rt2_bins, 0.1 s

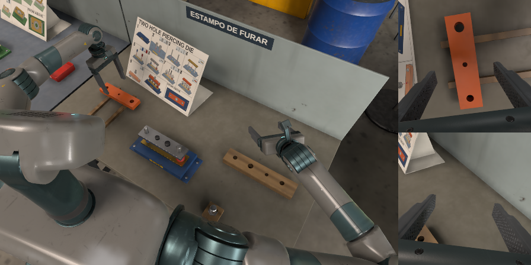R 606 -268 208, 71 42 -57, 51 -86 0, 100. L 693 433 104, -3 -14 -99, -97 23 0, 100. Base. Camera -22 -252 1051, 52 20 -83, 34 -94 -1

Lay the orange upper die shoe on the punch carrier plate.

0 128 128 128 128 128 128 56 128 128 125 128 128 128 56 128 128 128
